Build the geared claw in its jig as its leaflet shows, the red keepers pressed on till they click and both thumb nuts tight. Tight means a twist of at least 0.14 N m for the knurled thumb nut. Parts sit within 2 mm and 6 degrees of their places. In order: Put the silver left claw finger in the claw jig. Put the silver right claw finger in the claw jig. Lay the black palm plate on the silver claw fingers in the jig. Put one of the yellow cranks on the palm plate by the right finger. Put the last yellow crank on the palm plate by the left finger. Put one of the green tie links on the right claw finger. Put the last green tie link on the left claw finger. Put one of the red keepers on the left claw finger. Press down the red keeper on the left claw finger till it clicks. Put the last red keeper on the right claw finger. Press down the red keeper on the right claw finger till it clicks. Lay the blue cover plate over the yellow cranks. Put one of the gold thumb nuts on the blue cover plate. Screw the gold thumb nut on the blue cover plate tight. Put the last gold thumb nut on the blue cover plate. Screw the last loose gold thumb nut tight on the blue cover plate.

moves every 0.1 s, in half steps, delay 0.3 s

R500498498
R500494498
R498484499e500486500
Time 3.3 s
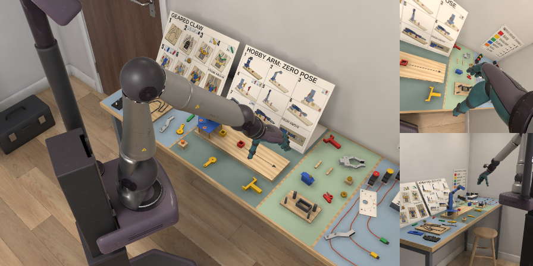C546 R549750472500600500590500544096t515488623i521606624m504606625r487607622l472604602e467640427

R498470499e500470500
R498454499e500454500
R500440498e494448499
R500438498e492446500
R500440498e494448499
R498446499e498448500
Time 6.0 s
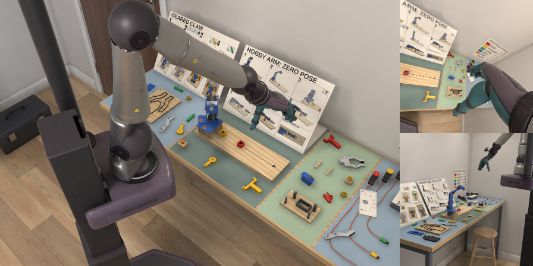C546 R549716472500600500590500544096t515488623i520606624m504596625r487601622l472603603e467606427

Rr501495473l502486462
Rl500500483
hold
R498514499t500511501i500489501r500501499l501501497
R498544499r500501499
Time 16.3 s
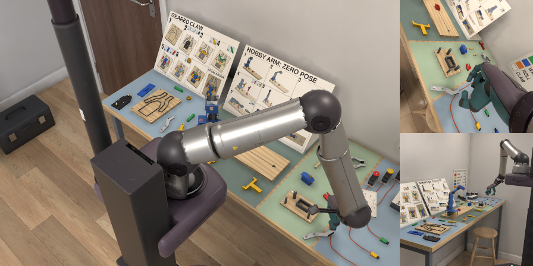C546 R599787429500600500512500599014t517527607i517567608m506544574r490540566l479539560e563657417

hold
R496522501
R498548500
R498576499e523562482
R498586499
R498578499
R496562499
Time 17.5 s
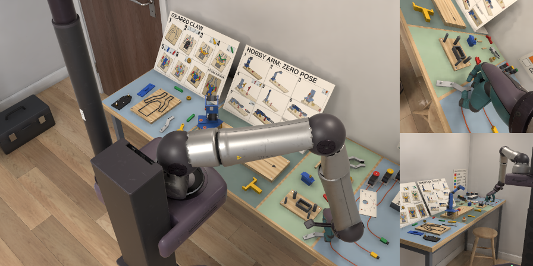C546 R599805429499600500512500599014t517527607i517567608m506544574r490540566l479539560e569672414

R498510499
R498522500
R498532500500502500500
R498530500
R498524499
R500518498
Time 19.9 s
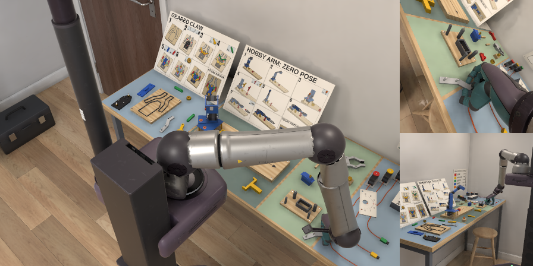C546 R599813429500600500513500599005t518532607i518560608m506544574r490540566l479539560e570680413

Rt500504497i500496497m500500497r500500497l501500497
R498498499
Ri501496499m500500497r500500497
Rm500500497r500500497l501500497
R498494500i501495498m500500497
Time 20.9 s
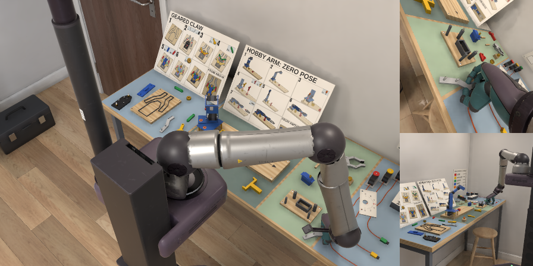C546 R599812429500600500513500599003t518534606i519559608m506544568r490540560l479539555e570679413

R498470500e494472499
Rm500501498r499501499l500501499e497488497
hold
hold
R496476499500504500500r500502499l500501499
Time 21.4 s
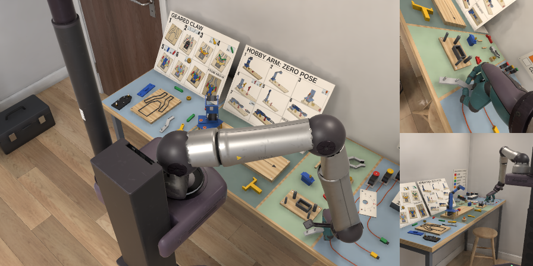C546 R599805429500600500513500599003t518534606i519558608m507544564r490541557l479539552e569673414

R493456496500512500500
R489444490500538500500
R483450481500566500500
R475464473500584500500
R468474466500586500500
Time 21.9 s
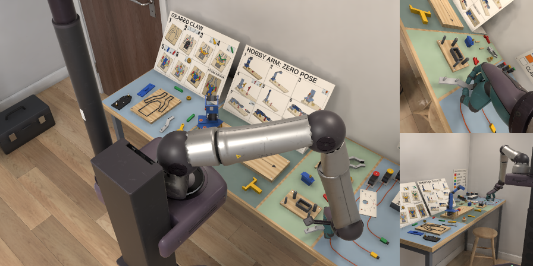C546 R598801429500600500516500599003t518534606i519558608m506545563r490543556l478541551e568669414

R463486465500564500500e476468448
R464494467500540500500
R476498477
hold
hold
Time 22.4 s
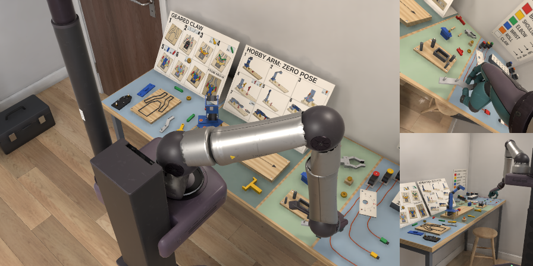C546 R593795423500600500565500576003t518534606i519558608m506545563r490543556l478541551e562657404

hold
B500501500
B500505500
B500513500
B500523500
B500533501
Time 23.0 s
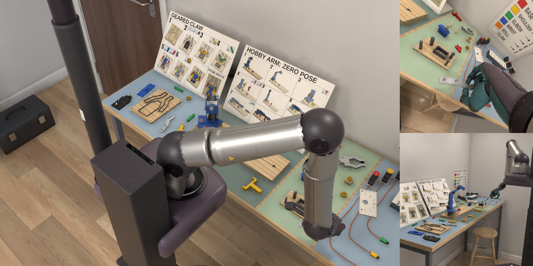C546 R591795420500600500568500573003t518534606i518558608m506545563r490543556l478541551e561657402

B500542501
B499550501
B499557500
B499563501
B500567501
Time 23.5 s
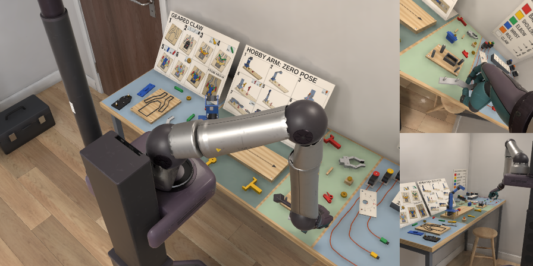C546 R582795429500600500568500574003t518534606i519558608m506545563r490543556l478541551e552656411

B500571501
B500573501
B499574501
B499573501
B500571501
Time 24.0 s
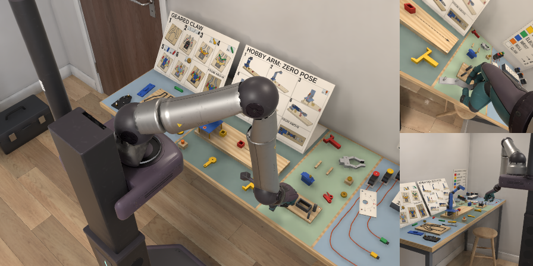C546 R558795451500600500568500574003t518534606i519558608m506545563r490543556l478541551e528657432

B500568501
B500563501
B500558501
B500551501
B499543501
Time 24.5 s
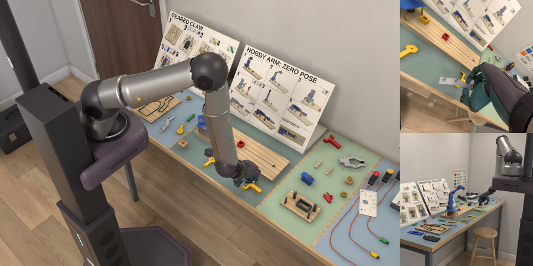C546 R530795477500600500567500574003t518534606i518558608m506545563r490543556l478541551e501657457

B499533500
B500524500
R500500498500500500500 B500515500
hold
hold
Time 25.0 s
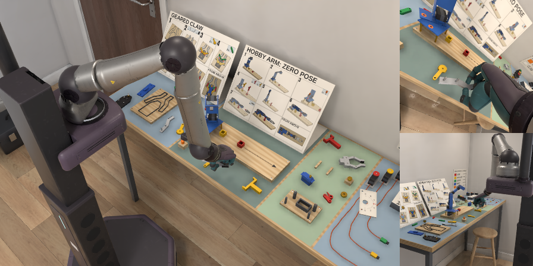C546 R511795494500600500567500574003t518534606i518558608m506545563r490543556l478541551e482657474

hold
hold
hold
R476498520
R450498542
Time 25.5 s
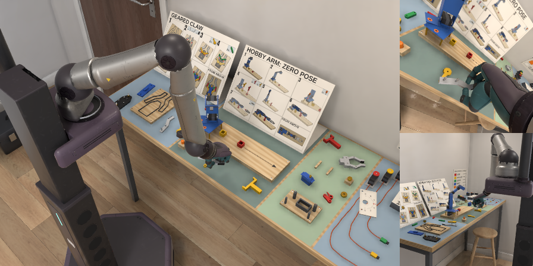C546 R509795496500600500567500574003t518534606i518558608m506545563r490543556l478541551e480657477

R418498572
R400498591
R386498602
R382498603
R380500604
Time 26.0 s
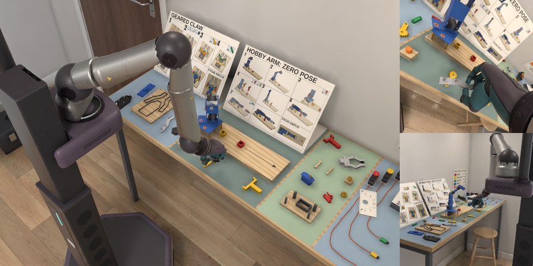C546 R502795502500600500567500574003t518534606i519558608m506545563r490543556l478541551e480656480

R383500605
R390500610
R400498618t501502499i501494496l500501500
R417498628500498500500
R436500638500494500500
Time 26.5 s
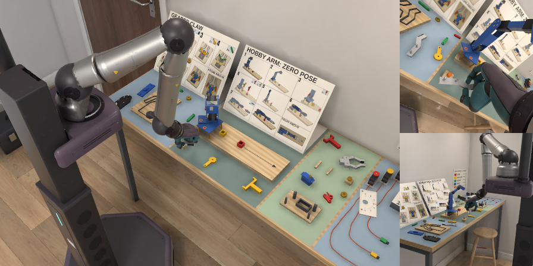C546 R478795523500600500567500574003t518534606i519558608m506545563r490543556l478541551e481658500

R452500647500480500500
R463500650500464500500
R471498650500444500500
R474496646502432500500
R475496641502422500500
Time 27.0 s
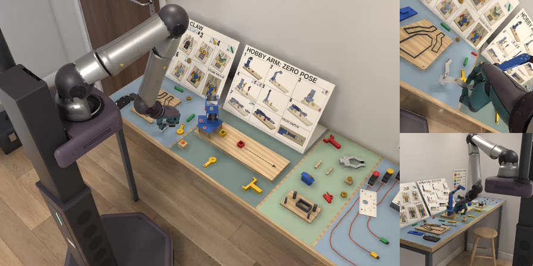C546 R460795550500600500564500577003t519533606i518558607m506545563r490543556l478542551e476661527

R473496640502418501500e496506509
R475498641500420500500e509522502
R475502639500428500500
R480516624500444500500
R485532602502462500500
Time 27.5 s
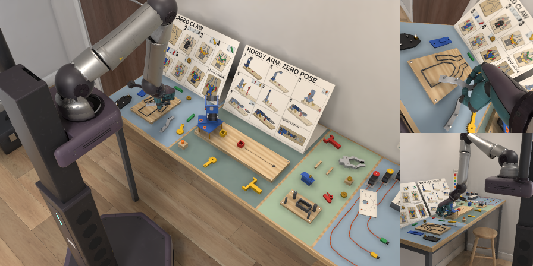C546 R453795582500600500521500598003t519533606i518558607m506545563r490543556l478542551e468658539

R492544563502480500500
R495544532
R498530509t499503499i501495498
hold
hold
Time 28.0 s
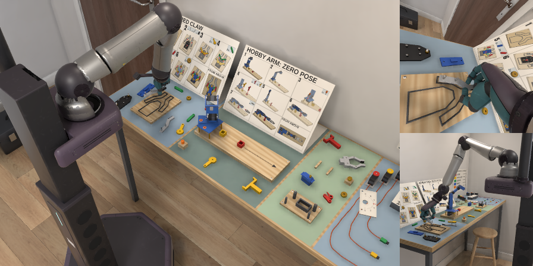C546 R448799607500600500482501598003t519533606i518558607m506545563r490543556l478542551e471670541

hold
hold
hold
R501500496
R501500494
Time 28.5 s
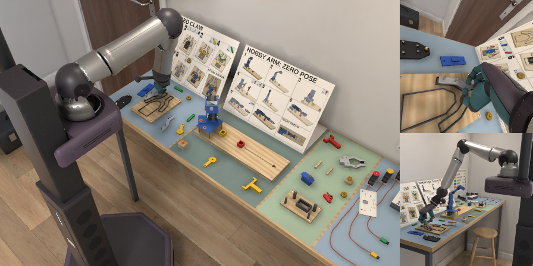C546 R448803609500600500481500598003t518533607i519558608m506545563r490543556l478542551e471674543

hold
R501498496
hold
hold
hold
R497508507
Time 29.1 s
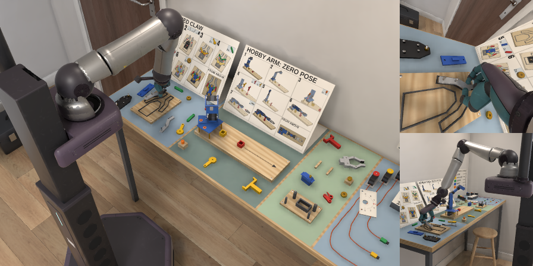C546 R448803608500600500481500598003t518533607i519558608m506545563r490543556l478542551e472674542

R495516513500498500500
R493522514
R496520507
hold
hold
hold
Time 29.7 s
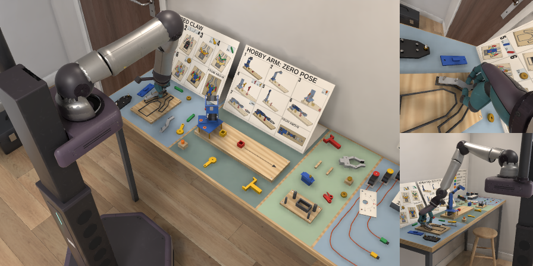C546 R447806610500600500480500598003t518533607i519558608m506545563r490543556l478542551e471677543

hold
R500500500
R502502500
R502504500
R501504498
R500506498
hold
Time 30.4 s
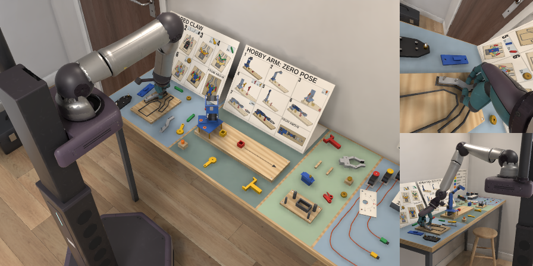C546 R447808610500600500480500598003t518533607i519558608m506545563r490543556l478542551e471679544

R498504499
hold
hold
hold
R499500496500502500500
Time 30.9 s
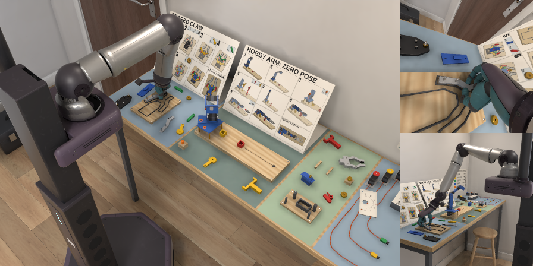C546 R447809610500600500480500598003t518533607i519558608m506545563r490543556l478542551e472680544

hold
R497498495
hold
hold
hold
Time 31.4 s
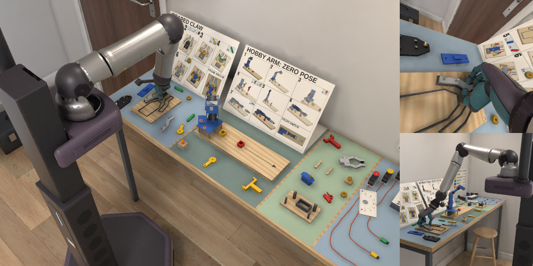C546 R447809610500600500481500598003t518533607i519558608m506545563r490543556l478542551e471680544

R502500500
hold
R502498501
hold
hold
hold
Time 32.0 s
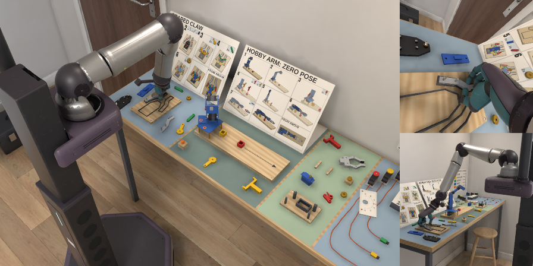C546 R447809610500600500481500598003t518533607i519558608m506545563r490543556l478542551e471680545

Rt500502499i501496498
Rt500501499i500499499
Rt500499500i500501500
Rt500496500i499503500
Rt500495500i500504500
R500500498
